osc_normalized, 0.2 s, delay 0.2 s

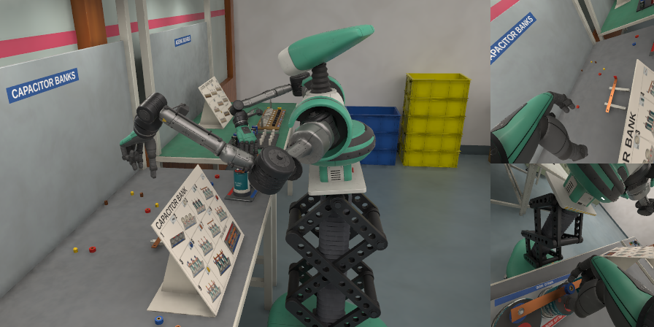R 322 -250 141, 1 0 -100, -55 83 0, 14, tips 12 27 124, 20 66 125, 6 45 69, -10 42 62, -22 40 56. L 519 418 345, 0 0 -100, -76 65 -1, 73, tips 15 -3 125, 24 -91 126, 6 -91 126, -10 -40 66, -21 -39 59. Base. Camera 58 1493 784, 15 -92 -36, -99 -15 -3

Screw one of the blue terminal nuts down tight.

[0.000, 0.000, 0.000, 0.000, 0.000, 0.000, 1.00, 0.042, 0.042, -0.005, -0.029, -0.045, -0.012, 0.000, 0.000, 0.000, 0.000, 0.000, 0.000, 0.000, 0.000, 0.000, 0.000, 0.000, 0.000, 0.000, 0.000, 0.000, -0.52, 0.000, 0.000, 0.000, 0.000, 0.000, 0.000, 0.000, 0.000, 0.000, 0.000, 0.000, 0.000, 0.000, 0.000, 0.000, 0.000, 0.000, 0.000]
